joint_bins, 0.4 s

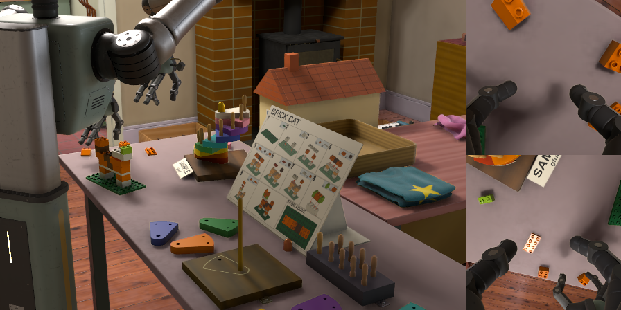R joints 117 16 -115 94 -72 25 5, 545 -73 225, -1 0 -100, -95 33 0, 53, tips 0 -36 145, 23 103 129, 0 35 146, -23 102 129. L joints 96 28 -113 94 -69 5 -43, 542 151 67, -1 -1 -100, 95 -31 -1, 53, tips 0 36 145, 23 -96 135, 0 -35 146, -23 -102 129. Torso joints 716. Base. Camera -1373 -1054 757, 88 34 -32, 36 -93 -1

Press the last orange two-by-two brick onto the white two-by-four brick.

133 126 126 123 129 136 179 110 128 128 128 128 128 128 128 128 128 128 128 128 135 119 127 110 123 144 101 108 128 128 128 128 128 128 128 128 128 128 128 128 127 128 128 128
